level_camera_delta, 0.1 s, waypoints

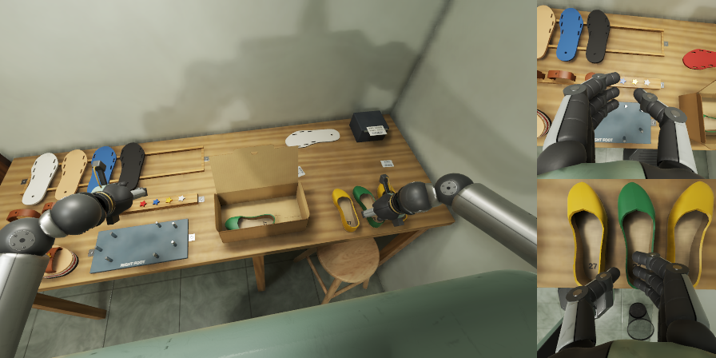R 349 767 381, -7 95 29, 97 0 24, 18, tips 0 -19 144, 23 17 146, 0 17 147, -23 17 146. L -385 612 368, -10 75 66, 99 0 15, 20, tips 0 20 145, 23 -18 147, 0 -18 147, -23 -18 147. Base. Head -10 56. Camera 1630, 0 83 56, 100 0 0

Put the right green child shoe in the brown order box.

R498528502490499498501t500499500i500501500m500500500r500499500 L499500500500500500501t500500499i500500500m500500500r500500500 E504498
